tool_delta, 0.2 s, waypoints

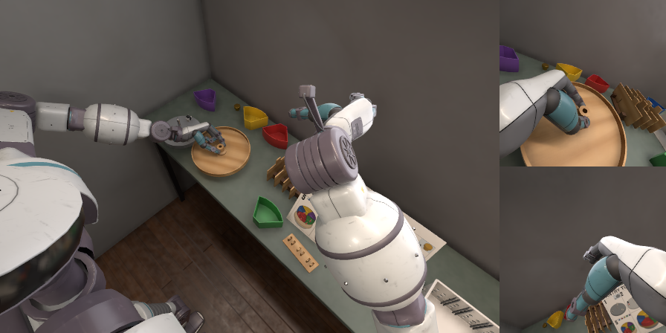R 165 438 464, -21 54 82, 97 -1 25, 119, tips 21 -14 152, 30 130 154, 6 130 154. L -137 934 756, 72 58 -37, -46 0 -89, 9, tips 20 -36 153, 24 -76 155, 9 -54 81. Base. Camera 1024, -1 82 57, 100 1 0

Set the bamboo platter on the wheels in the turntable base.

R500500500t500500500i500500500m500500500 L507494452508500494491t506463485i507536483m500499498 B500500500
